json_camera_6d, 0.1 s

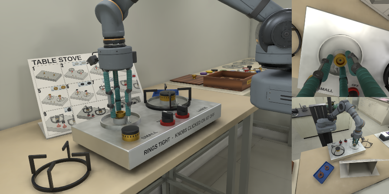R -81 44 777, 5 96 27, -25 -25 94, 38. Camera 356, -5 -96 -27
{"arm": {"position": [-0.081, 0.044, 0.777], "rotation": [-0.968, 0.114, -0.224, -0.247, -0.251, 0.936], "gripper": 0.038}}

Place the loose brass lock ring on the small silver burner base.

{"arm": {"position": [-0.082, 0.043, 0.777], "rotation": [-0.976, 0.105, -0.192, -0.213, -0.255, 0.943], "gripper": 0.046}}
